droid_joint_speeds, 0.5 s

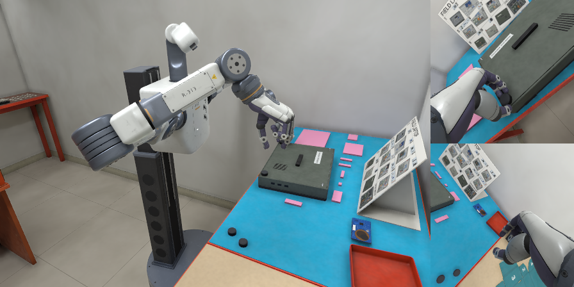R joints 148 77 -117 116 97 -79 29, 461 -340 336, 0 0 -100, 98 18 0, 15, tips 15 25 125, 15 68 125, 6 43 74, -10 41 66, -22 39 60. L joints 107 83 -122 132 57 -47 41, 439 286 69, 0 0 -100, -94 35 0, 24, tips 15 -24 125, 24 -63 126, 6 -63 126, -10 -40 66, -22 -39 60. Torso joints 630. Base. Camera 520 -978 628, -30 86 -41, 95 30 -5

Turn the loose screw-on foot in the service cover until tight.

[0.00, 0.00, 0.00, 0.00, 0.00, 0.00, 0.00, 0.84, 0.000, 0.000, 0.000, 0.000, 0.000, 0.000, 0.000, 0.000, 0.000, 0.000, 0.000, 0.000, 0.000, 0.000, 0.000, 0.00, 0.01, 0.03, -0.27, 1.01, 0.23, -1.58, 0.95, 0.003, -0.038, -0.009, -0.003, 0.013, -0.005, 0.000, 0.018, -0.006, 0.000, 0.000, -0.008, 0.001, -0.002, -0.007, 0.000, 0.000, 0.000, 0.000]
